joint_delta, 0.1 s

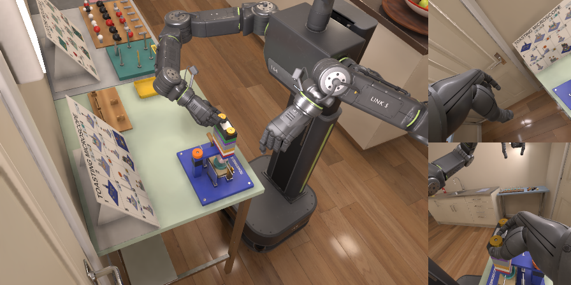R joints 83 34 -86 91 143 -66 -16, 411 7 244, -74 22 -64, 24 97 6, 16, tips 13 19 105, 13 59 106, 6 37 62, -8 34 56, -18 32 50. L joints 144 66 -111 112 95 -81 43, 471 280 420, 0 0 -100, -100 4 0, 33, tips 13 -8 105, 12 -70 105, 5 -37 62, -9 -34 56, -18 -32 50. Torso joints 739. Base. Camera 926 606 1046, -41 -50 -76, -81 58 6

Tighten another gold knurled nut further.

R500500500500499500500484t500506500i500493500m500500500r500500499l500500500 L500500500500500500500499t500500500i500500500m500500500r500500500l501500499 B500500500
